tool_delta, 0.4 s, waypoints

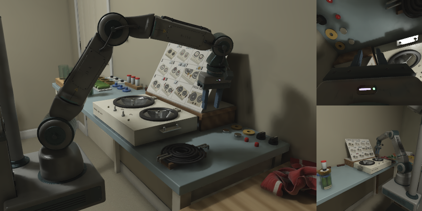R 193 288 948, -7 99 14, -94 -1 -35, 41. Base. Camera 412, 0 29 96, 100 0 0

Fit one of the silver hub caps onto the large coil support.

R512429552496497476500
